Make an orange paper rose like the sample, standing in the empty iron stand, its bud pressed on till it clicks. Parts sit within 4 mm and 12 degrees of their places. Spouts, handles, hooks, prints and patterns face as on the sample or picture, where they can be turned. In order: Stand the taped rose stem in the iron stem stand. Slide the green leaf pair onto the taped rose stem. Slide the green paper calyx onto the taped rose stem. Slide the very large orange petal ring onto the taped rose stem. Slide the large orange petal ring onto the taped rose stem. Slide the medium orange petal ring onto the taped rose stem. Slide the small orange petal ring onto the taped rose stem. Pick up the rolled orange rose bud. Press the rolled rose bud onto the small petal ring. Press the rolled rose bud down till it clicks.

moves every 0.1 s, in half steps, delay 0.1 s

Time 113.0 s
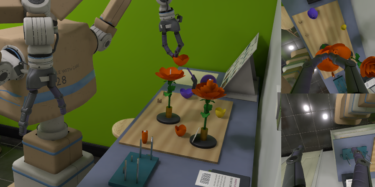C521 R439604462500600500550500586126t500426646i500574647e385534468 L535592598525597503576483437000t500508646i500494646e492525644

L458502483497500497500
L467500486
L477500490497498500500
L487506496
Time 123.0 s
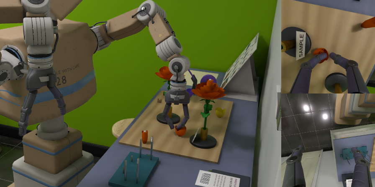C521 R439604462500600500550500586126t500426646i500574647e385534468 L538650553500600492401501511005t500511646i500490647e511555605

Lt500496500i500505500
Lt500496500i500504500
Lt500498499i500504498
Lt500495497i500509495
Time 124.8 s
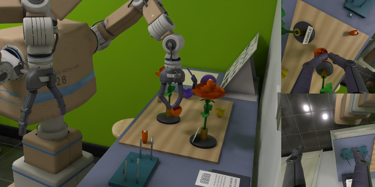C521 R439604462500600500550500586126t500426646i500574647e385534468 L532629555503600491402501482000t500508645i500494646e506543611

L481434509501462501500
L485434508500462500500
L486432509500462500500
L492432512501464501500
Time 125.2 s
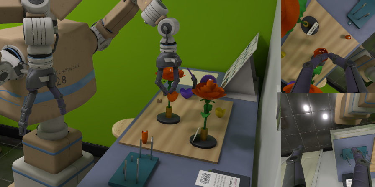C521 R439604462500600500550500586126t500426646i500574647e385534468 L528615556505600493410501455000t500508645i500494646e501536614

L496430516501462501500
L502432524500462500500
L506436532500464500500
L509444544500466500500
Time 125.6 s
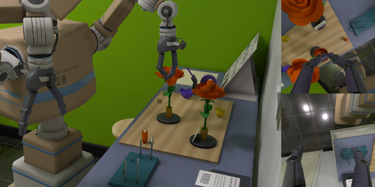C521 R439604462500600500550500586126t500426646i500574647e385534468 L528601560507600494426501433000t500508645i500494646e495531615

L509452549500468500500
L506468546500474500500
L502482540501484501500
L501490528501490501500
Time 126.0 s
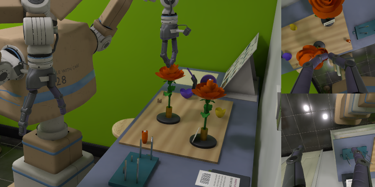C521 R439604462500600500550500586126t500426646i500574647e385534468 L530593568507600495441500419000t500508645i500494646e492527620

L499494518
L499498510501498499500
hold
hold
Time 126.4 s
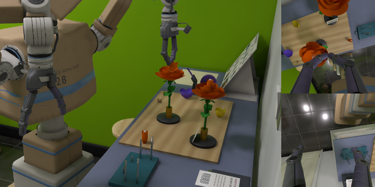C521 R439604462500600500550500586126t500426646i500574647e385534468 L530592571507600496444501417000t500508645i500494646e491526622

hold
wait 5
L499498516
L498498531503500497500
L498500547504498496500
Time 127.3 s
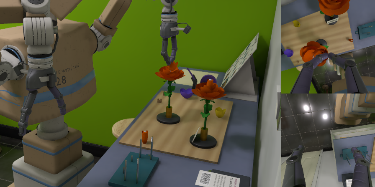C521 R439604462500600500550500586126t500426646i500574647e385534468 L530592573508600497444502417000t500508645i500494646e491526622

L498502555
L499504551503498497500
L500504541504498498500
L499508521504500498500
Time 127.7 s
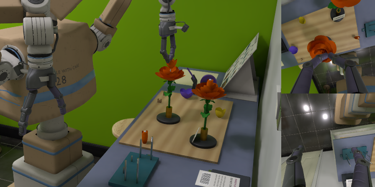C521 R439604462500600500550500586126t500426646i500574647e385534468 L530593583510599499445505417000t500508645i500494646e492525631

L498512509
L497516503
L497518503
L499518501
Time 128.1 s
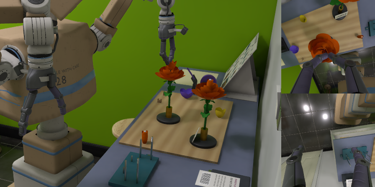C521 R439604462500600500550500586126t500426646i500574647e385534468 L530596584511599501445507417000t500508645i500494646e493525633

L499518501
L500514503
L500510503
hold
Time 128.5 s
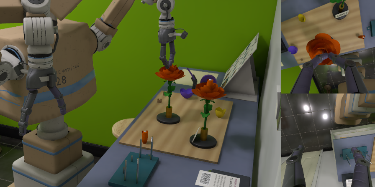C521 R439604462500600500550500586126t500426646i500574647e385534468 L530600584511599501445507417000t500508645i500494646e495527634

L497502503
hold
hold
Lt500495498i500508497
L499496501t500498499i500503499
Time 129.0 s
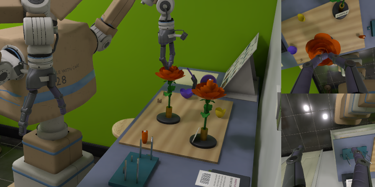C521 R439604462500600500550500586126t500426646i500574647e385534468 L530600584511599501445507417000t500508645i500494646e496527634

Lt500501500i500499500
L500496503t500503500i500497500
Lt500505500i500495500
Lt500509500i500490500
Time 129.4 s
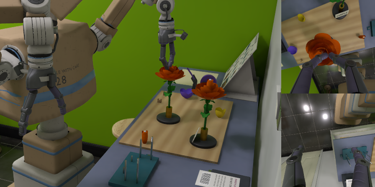C521 R439604462500600500550500586126t500426646i500574647e385534468 L530600584511599501445506417001t500509646i500492647e496527634

Lt500506500i500492500
Li500495500
hold
hold
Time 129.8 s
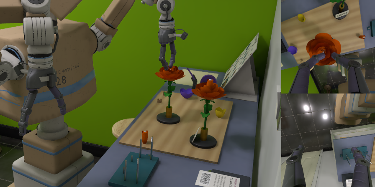C521 R439604462500600500550500586126t500426646i500574647e385534468 L530600584511599501445506417016t500517646i500484647e496527634

L497496503
L497490503
L497482500
L497472500
L497464500
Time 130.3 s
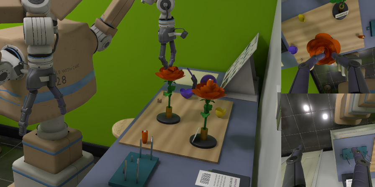C521 R439604462500600500550500586126t500426646i500574647e385534468 L530598584511599500445506417016t500517646i500484647e495526634

L496464502
L497466500
L499476501
L499486501
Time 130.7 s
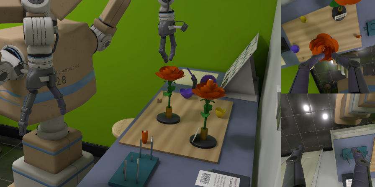C521 R439604462500600500550500586126t500426646i500574647e385534468 L530592584511599500445506417016t500517646i500484647e491524632

hold
L499494504
L499496504
hold
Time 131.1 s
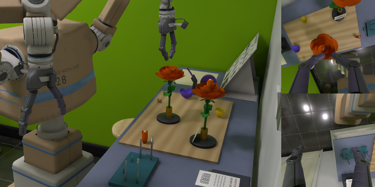C521 R439604462500600500550500586126t500426646i500574647e385534468 L530590584511599501445506417016t500517646i500484647e490524631

hold
L488504481499502499500t500509500i500491500
L477512460496502496500
L465530441490506493500
